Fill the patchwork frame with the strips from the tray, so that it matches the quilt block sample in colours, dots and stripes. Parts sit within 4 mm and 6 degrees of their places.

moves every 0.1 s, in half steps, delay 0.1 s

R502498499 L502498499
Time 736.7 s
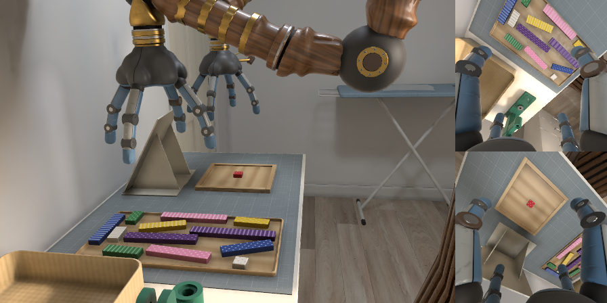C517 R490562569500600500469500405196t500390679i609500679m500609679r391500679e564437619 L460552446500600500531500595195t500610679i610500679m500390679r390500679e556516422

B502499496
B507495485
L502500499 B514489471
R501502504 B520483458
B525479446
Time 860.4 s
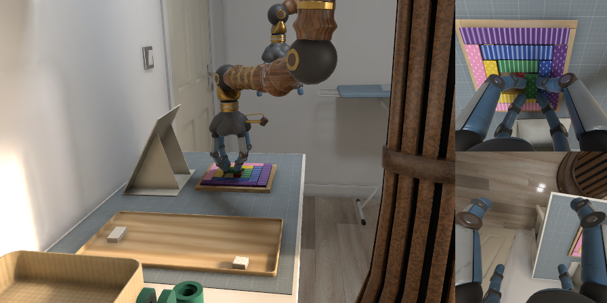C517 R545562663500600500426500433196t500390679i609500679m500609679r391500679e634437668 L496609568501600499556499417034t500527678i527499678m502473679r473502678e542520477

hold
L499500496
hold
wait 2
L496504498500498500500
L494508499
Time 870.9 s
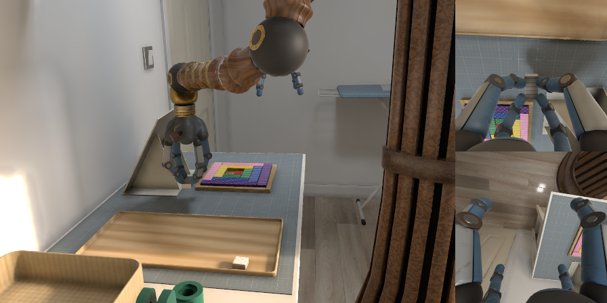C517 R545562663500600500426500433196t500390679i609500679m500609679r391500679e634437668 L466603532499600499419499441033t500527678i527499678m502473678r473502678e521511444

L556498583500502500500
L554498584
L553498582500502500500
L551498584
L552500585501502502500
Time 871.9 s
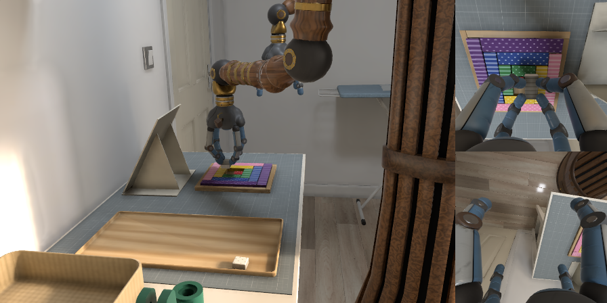C517 R545562663500600500426500433196t500390679i609500679m500609679r391500679e634437668 L493606577500600499418499443033t500527678i527499678m502473678r473502678e542520485

L507516510
L503508501
hold
hold
hold
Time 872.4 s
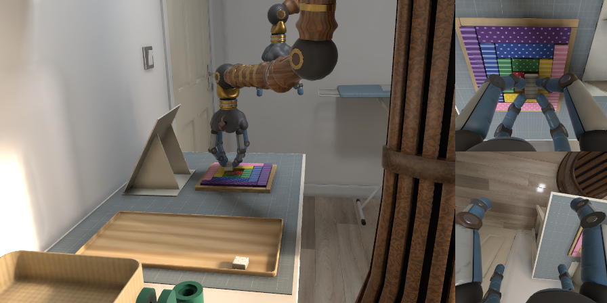C517 R545562663500600500426500433196t500390679i609500679m500609679r391500679e634437668 L494609580499600500418499443033t500527678i527499678m502473678r473502678e546519491

hold
L499498496
L498498494
L498500494
hold
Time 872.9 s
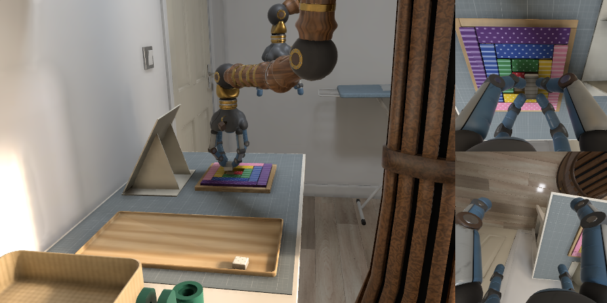C517 R545562663500600500426500433196t500390679i609500679m500609679r391500679e634437668 L494609580499600500418499443033t500527678i527499678m502473678r473502678e546519491

L499498496
hold
hold
L502504499
L503508501
L502508499
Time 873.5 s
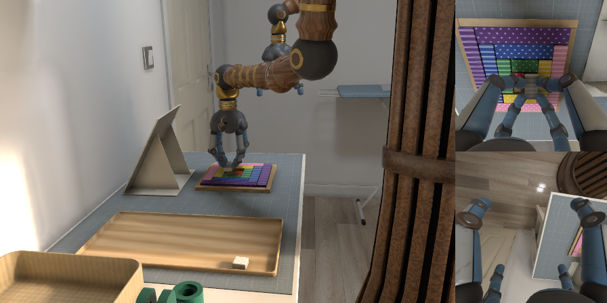C517 R545562663500600500426500433196t500390679i609500679m500609679r391500679e634437668 L494610580499600500418499443033t500527678i527499678m502473678r473502678e546519492

L501510497
L502510496
L502508496
L502508496
L501508497
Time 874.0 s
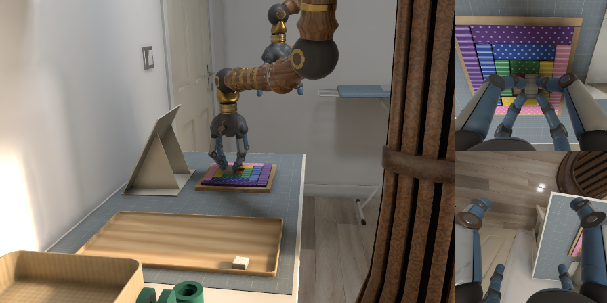C517 R545562663500600500426500433196t500390679i609500679m500609679r391500679e634437668 L494613580499600499418499443033t500527678i527499678m502473678r473502678e547519492

L501506497
hold
hold
L499498496
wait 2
L502498496500502500500i497501499
